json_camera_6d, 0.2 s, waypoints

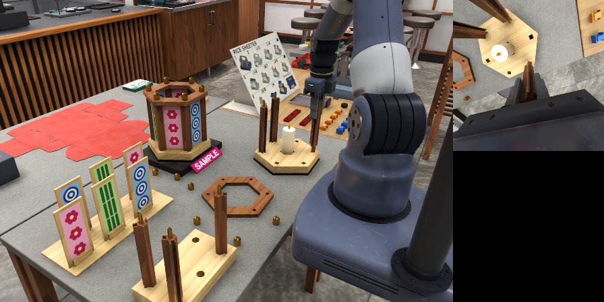R 283 -120 1132, 1 87 49, 65 -38 66, 26. Base. Camera 628, -1 -87 -49
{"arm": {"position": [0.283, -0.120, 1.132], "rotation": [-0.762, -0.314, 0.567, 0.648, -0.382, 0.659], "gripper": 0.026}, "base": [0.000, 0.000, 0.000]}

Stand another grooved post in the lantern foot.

{"arm": {"position": [0.283, -0.113, 1.135], "rotation": [-0.762, -0.314, 0.566, 0.648, -0.382, 0.659], "gripper": 0.000}, "base": [0.000, 0.000, 0.000]}
